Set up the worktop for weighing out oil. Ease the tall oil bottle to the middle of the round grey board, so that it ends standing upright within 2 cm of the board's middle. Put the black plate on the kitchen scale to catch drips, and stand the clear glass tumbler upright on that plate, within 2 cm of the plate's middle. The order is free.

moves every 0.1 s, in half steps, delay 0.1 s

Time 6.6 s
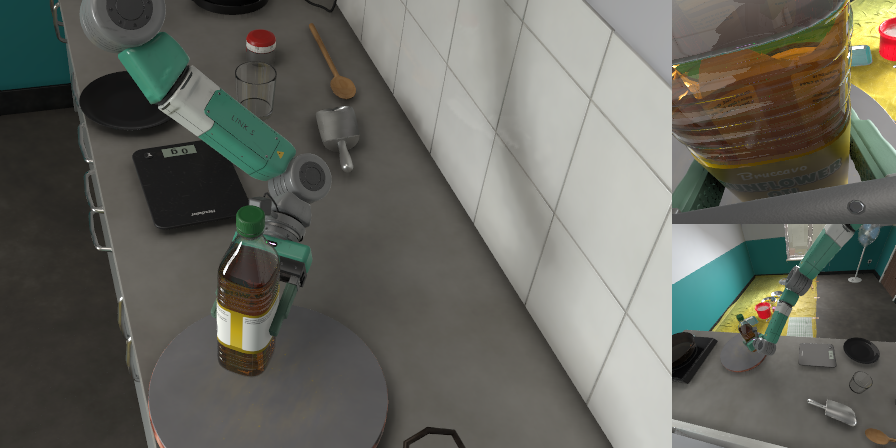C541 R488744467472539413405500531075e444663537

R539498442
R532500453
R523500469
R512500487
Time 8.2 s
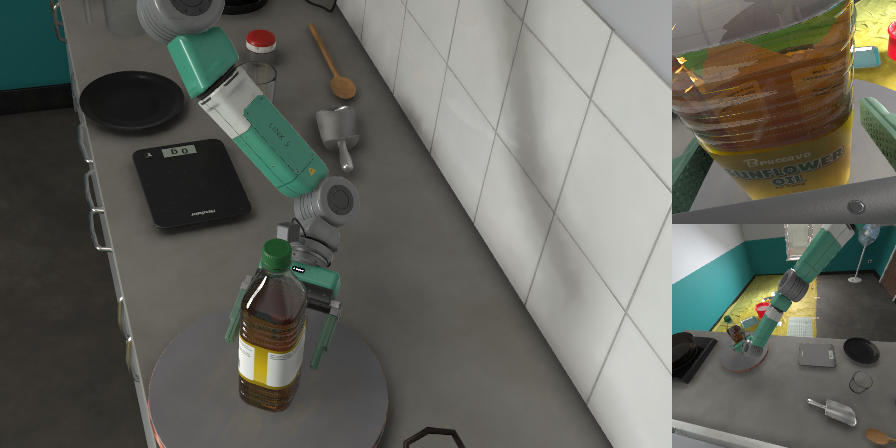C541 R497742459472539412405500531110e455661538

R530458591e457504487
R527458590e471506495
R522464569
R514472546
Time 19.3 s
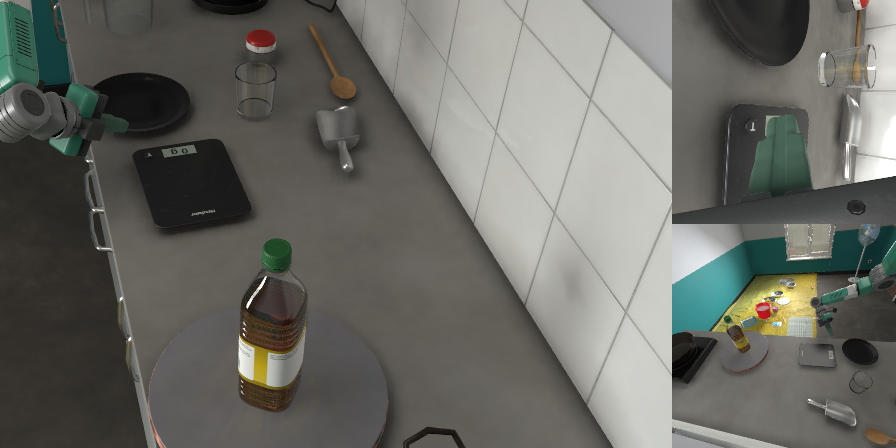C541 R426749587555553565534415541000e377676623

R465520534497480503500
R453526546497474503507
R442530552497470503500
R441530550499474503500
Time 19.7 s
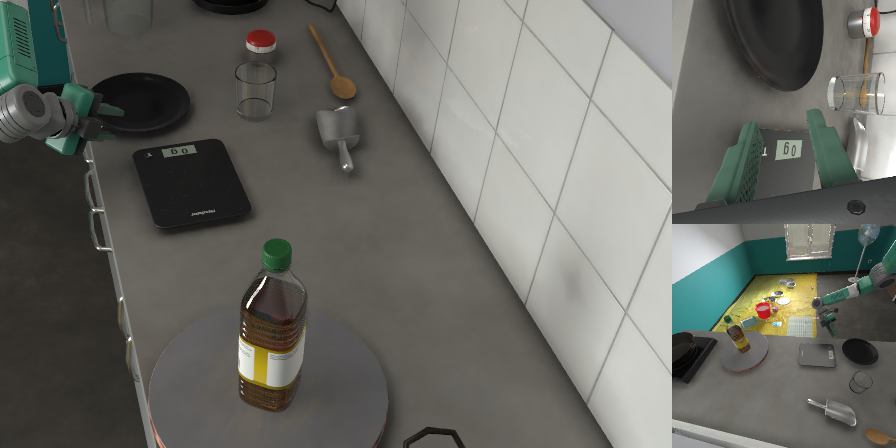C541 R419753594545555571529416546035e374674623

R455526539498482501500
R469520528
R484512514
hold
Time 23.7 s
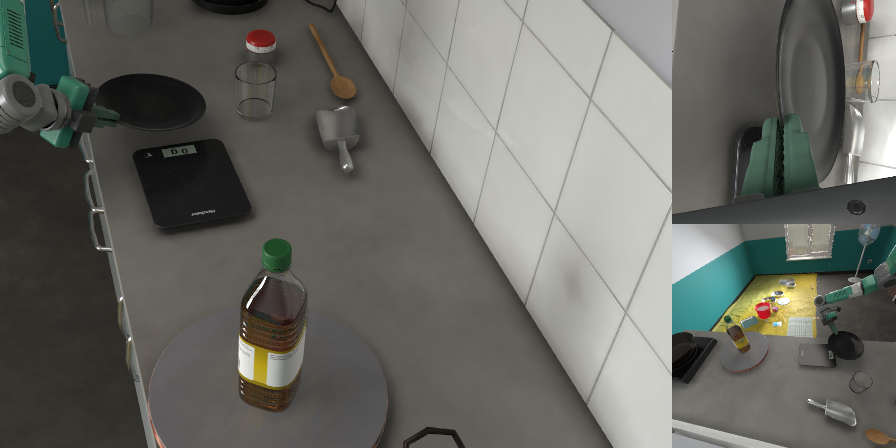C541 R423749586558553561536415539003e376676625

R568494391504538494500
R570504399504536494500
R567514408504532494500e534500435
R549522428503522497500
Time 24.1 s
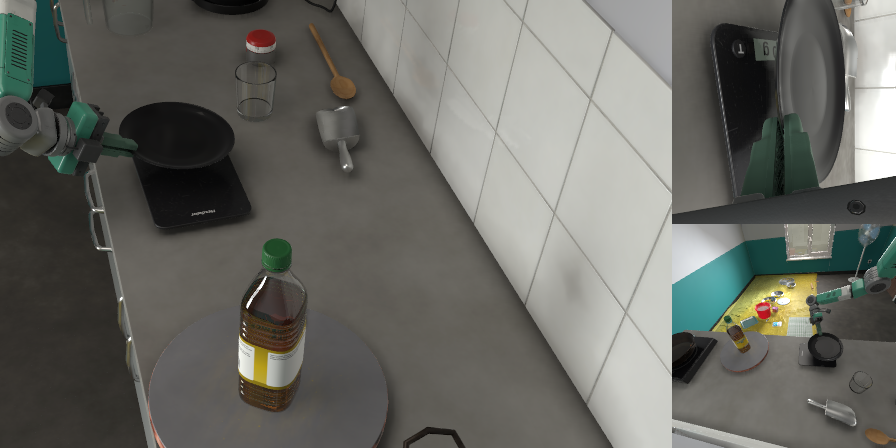C541 R436749566573550546542413527003e385678614

R528522452502512499500
R513516476
hold
hold
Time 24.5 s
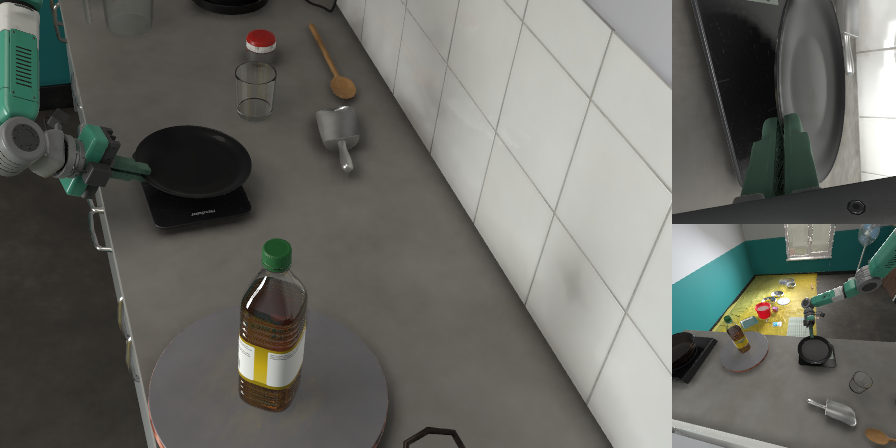C541 R440753559575550542544413524003e387676607

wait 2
R500498500501500496500
R500500500
R498510501
R498524501
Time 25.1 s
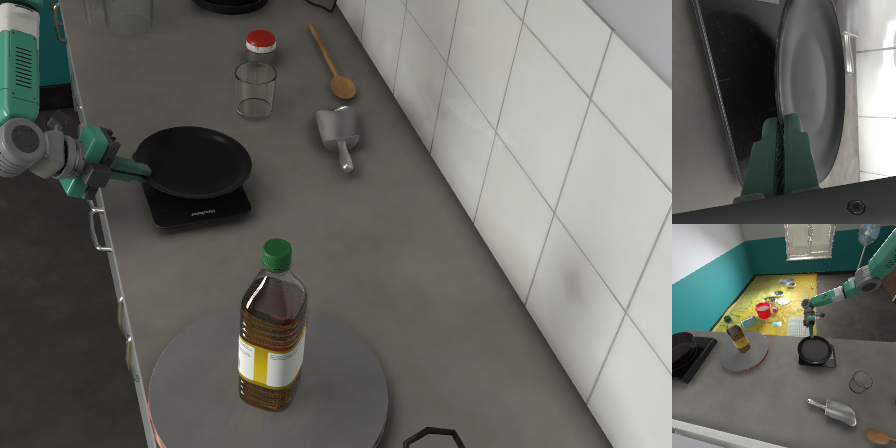C541 R440753559576550542543413524003e387676606

R500534500
R502538499
R500530500
R500520500
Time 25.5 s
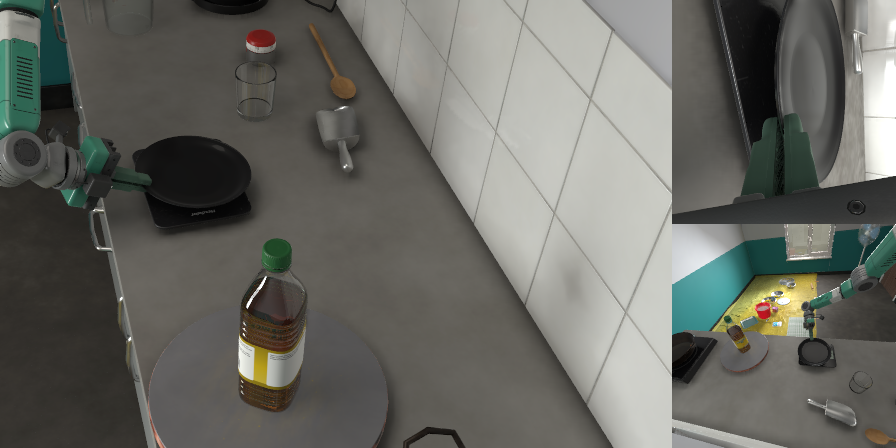C541 R440760559576549542543413524003e390675600

hold
hold
R498498501502500499500
hold
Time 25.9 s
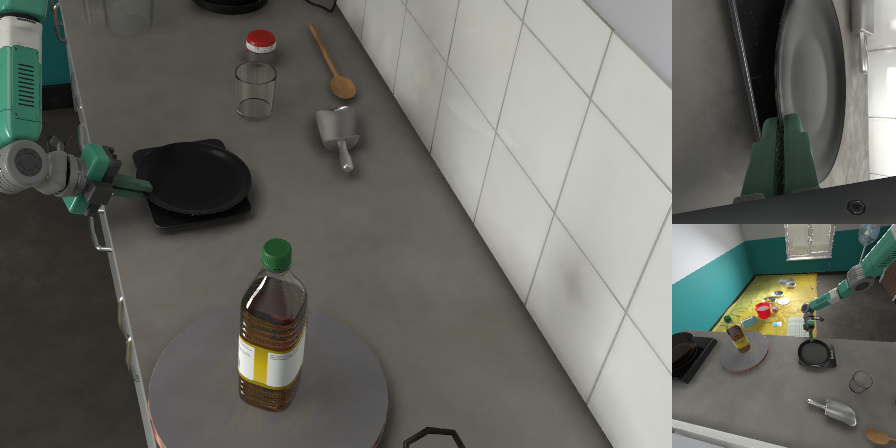C541 R440762559576549542543413524003e391675598

hold
R500498500500500500512
R501496502500500500527
R501494502
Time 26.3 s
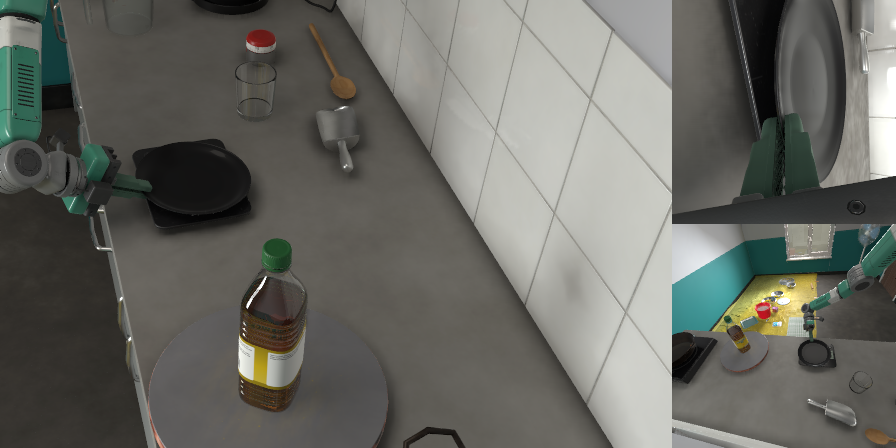C541 R440762559576549542543413524024e391675599

R500494500
R500496500
hold
hold
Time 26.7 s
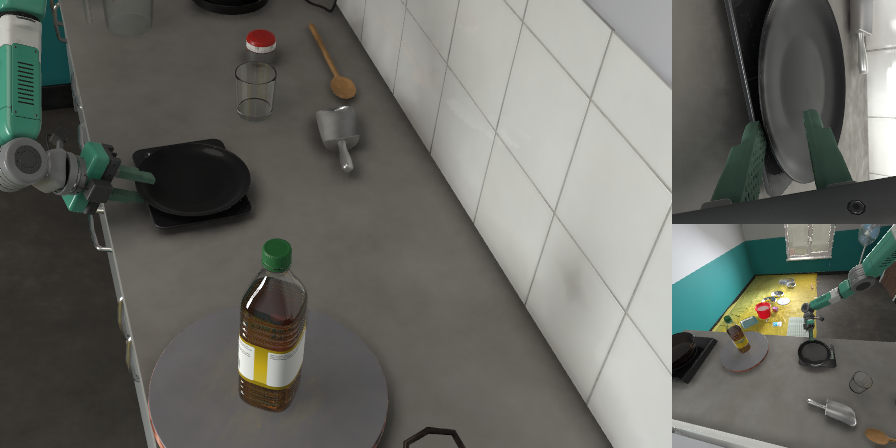C541 R440761559576549542543413524030e390675600

hold
R487492492
R473482484500500500505
R458460477496496501500
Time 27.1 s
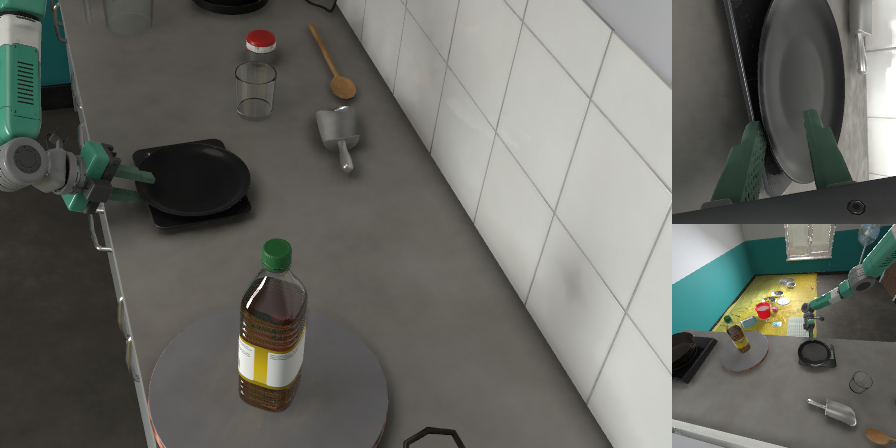C541 R438760559576549543543413524030e389674599

R456440477494490502514
R471426489489480504500e456494526
R496428506485472505506
R521448524483466506500
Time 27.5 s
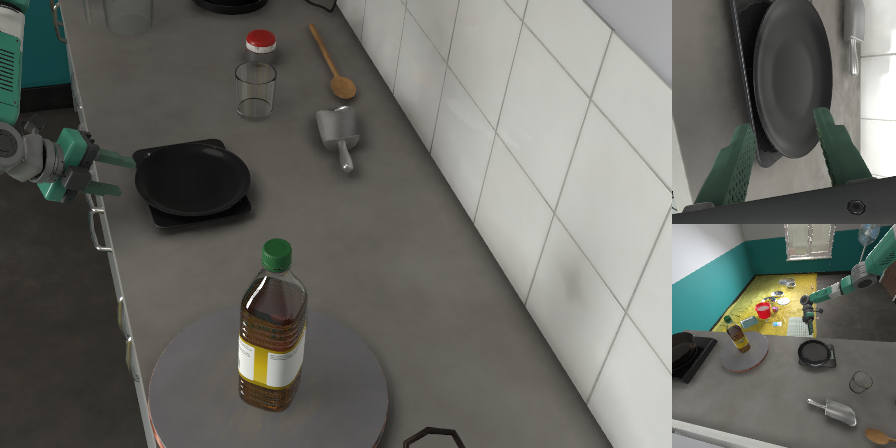C541 R432748555571553546542415533052e382673604

R538472535484462508506
R551488541484460510500
R551494541484462510505
R551496541486462507500
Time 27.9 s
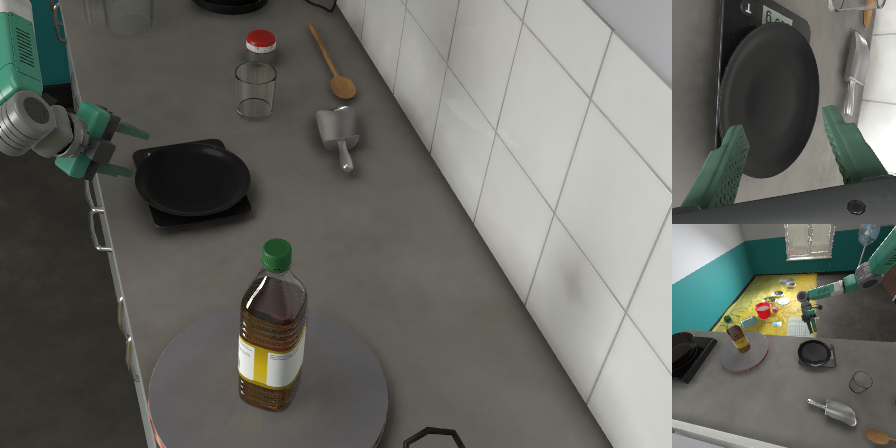C541 R439743562554563555537423552063e383675607

R551496541486462507505e506500494
R553494541484462510500e506498487
R550494540484462510506
R547496538484464510500
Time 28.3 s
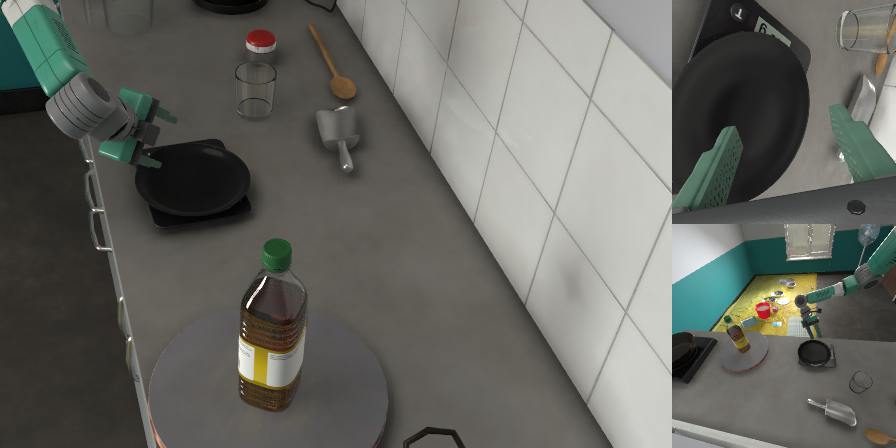C541 R449742570535572560526431568074e384675605

R548496540484462508505
R547496543484462508500
R547494543484464508505
R546494545484464508500
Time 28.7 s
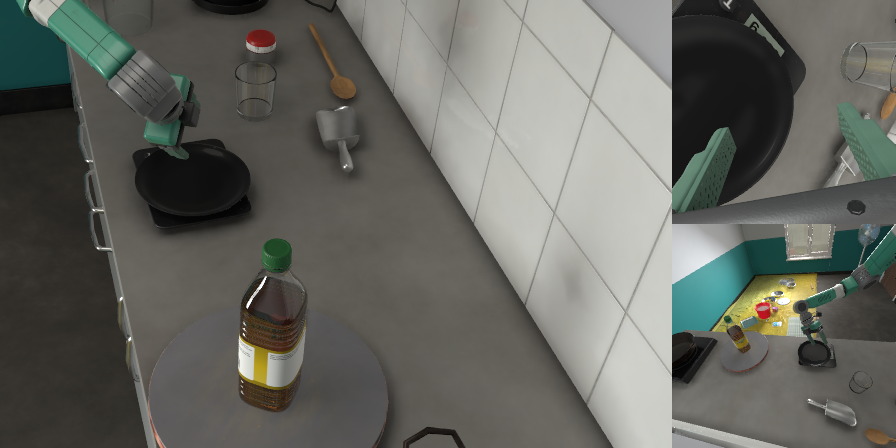C541 R458741578515580558510441580084e388675602

R544494546483464506505
R543494549481462507500
R541492549480464505504e524498479
R538492554480464505500
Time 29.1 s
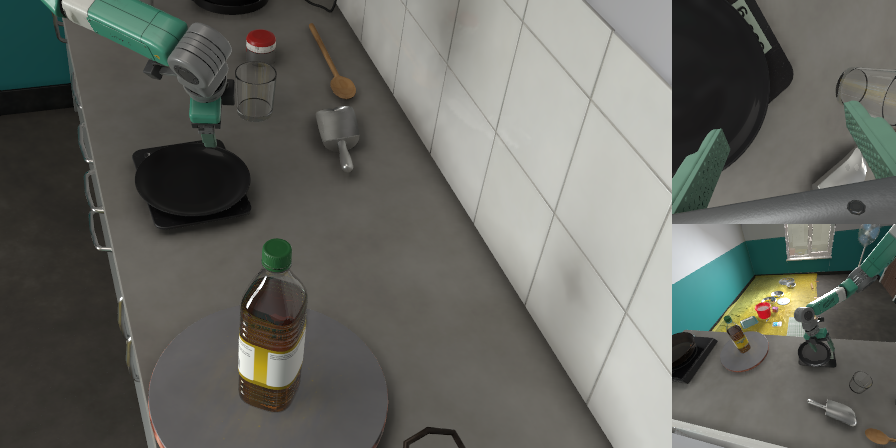C541 R467740587498587549492451587093e393675598

R535492558480464503504
R535492564479464501500
R532492565478464499504
R527490571478466497500
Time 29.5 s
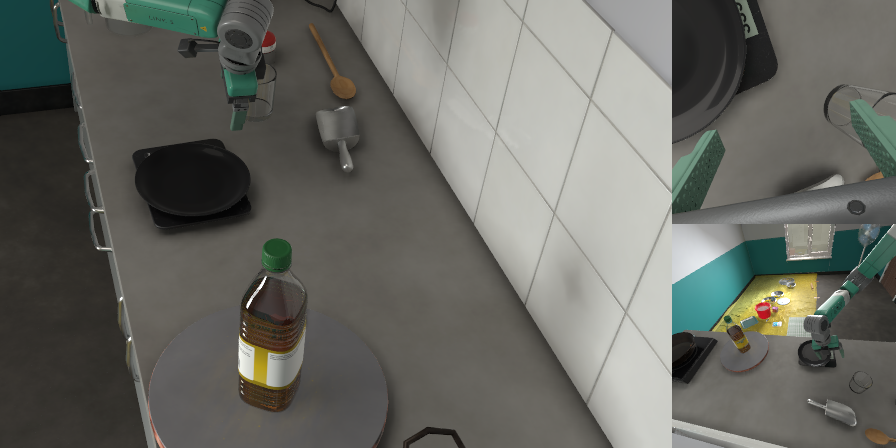C541 R474738599486593534471464588101e398675596

R524490574478466497503
R520490580477466495500
R517490585476466493503
R514488588476468492500
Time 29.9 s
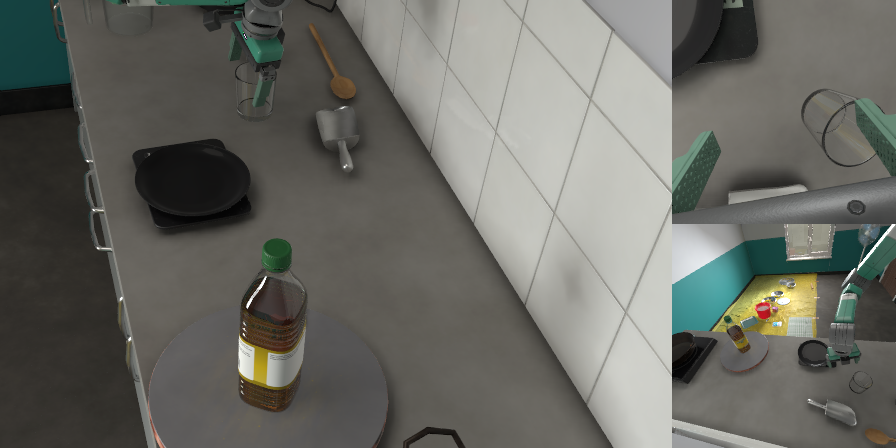C541 R478736614483597515450478584107e403676596

R515490586478468491503
R515500584478468491500
R515512578478470493500
R509524556483478495500
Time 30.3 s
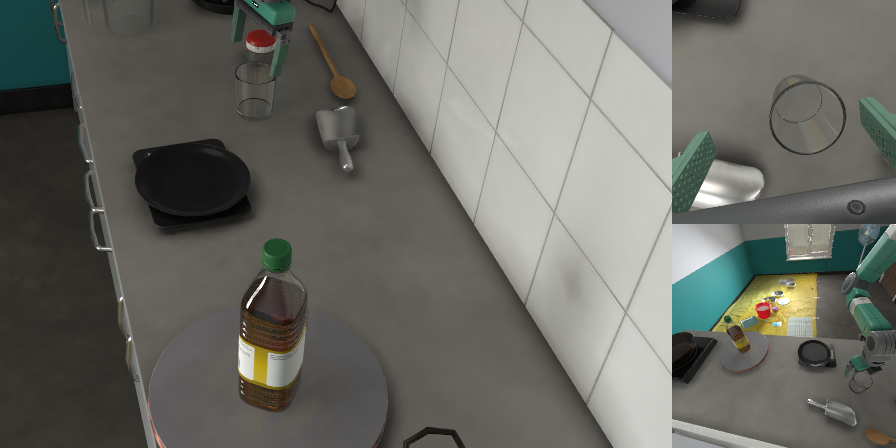C541 R481736630488599495432495573110e410678599

R506530530491488499500
R501524508
R501510502500498500500
hold
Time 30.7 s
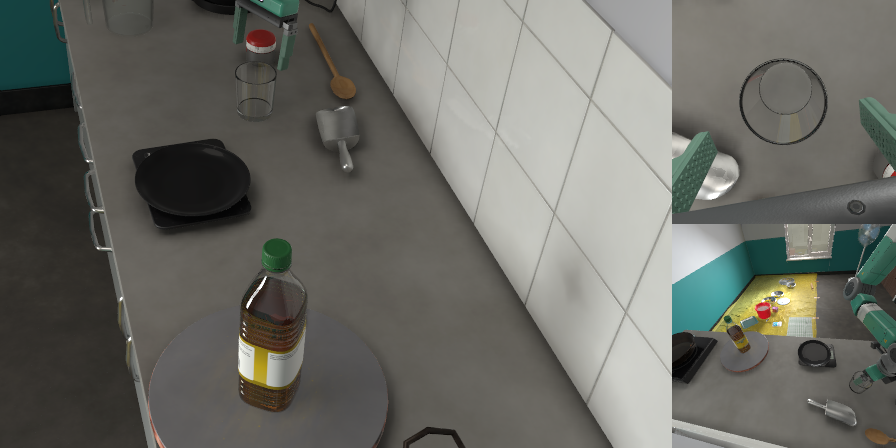C541 R482740636489599489426500567110e413679601

hold
hold
R499514498500500500496
R497532497
R494556494
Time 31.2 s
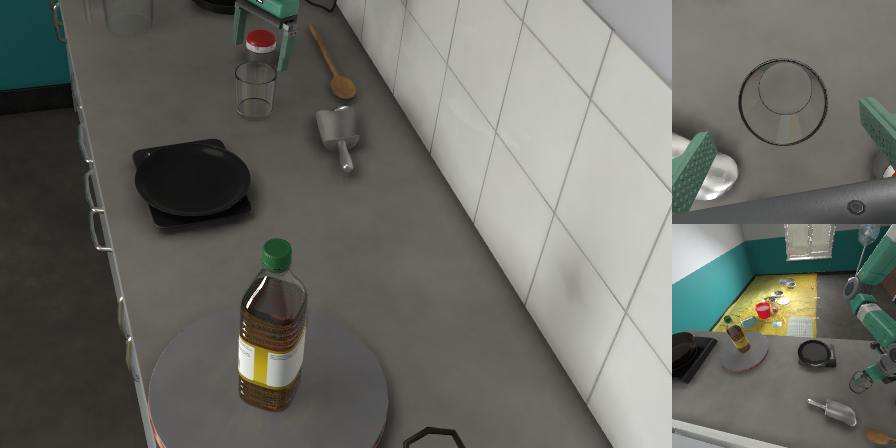C541 R482742636489599489426500567106e412679601

R493572492500500500496
R492572490
R491564493499500498496
R494548494
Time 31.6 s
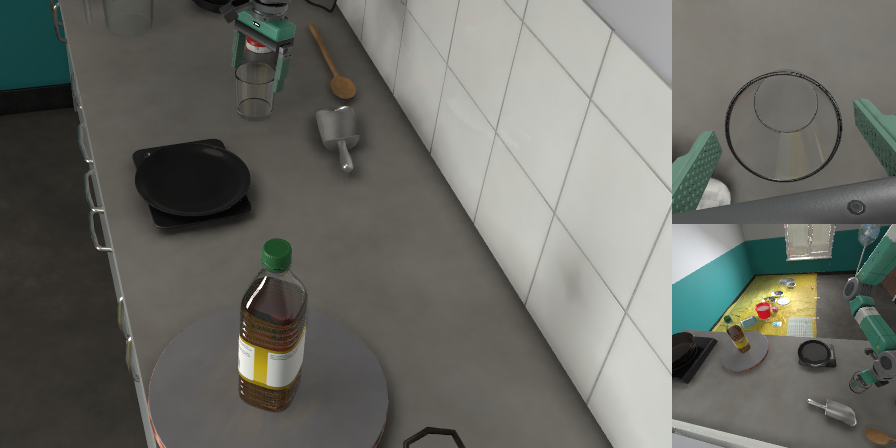C541 R480755635489599488426500567098e412679601

R497536497502500499496
R499520498502500499500
R499508498500500500496
hold
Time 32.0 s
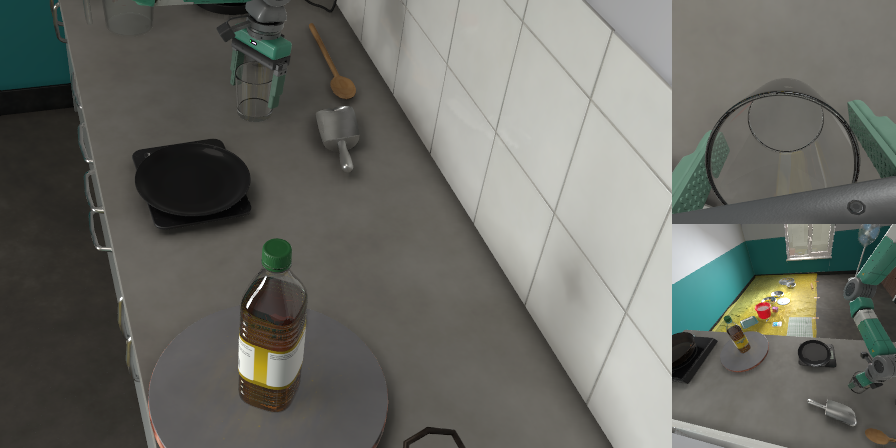C541 R480761634490599489426500567090e412679601

R501498502500500500496
hold
R500500500500500500496
hold
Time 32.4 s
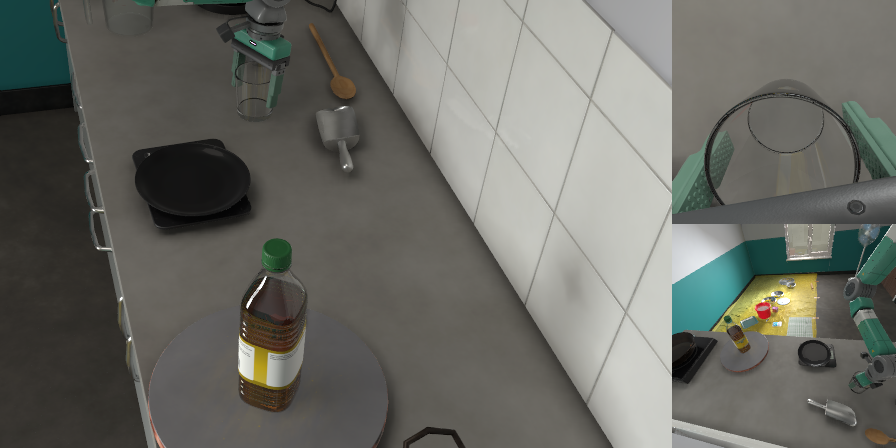C541 R480761634490599489426500567082e412679601

R500500500500500500496
hold
R500500500500500500496
hold
hold
